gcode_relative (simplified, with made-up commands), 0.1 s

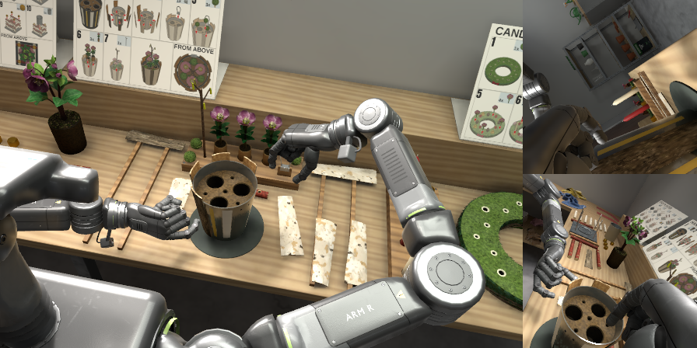R 457 -259 1143, -10 27 -96, 30 93 23, 26, tips 15 18 124, 15 75 126, 6 44 74, -10 40 66, -22 39 60. L 423 -51 989, 76 -63 -11, 64 77 -2, 37, tips 15 -11 113, 15 -84 115, 6 -43 74, -10 -41 65, -22 -40 59. Base. Camera -176 -280 1796, 68 8 -73, 17 -98 6

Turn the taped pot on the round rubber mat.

T1 G91 G1 X2.1 Y8.7 Z-3.3 A-0.7 B-1.1 C5.9 S26.4
T2 G91 G1 X1.9 Y10.6 Z-0.3 A-1.1 B3.2 C4.1 S55.3
T2 M100 (thumb) 0.3 6.5 0.7
T2 M100 (index) -0.4 -5.5 0.3
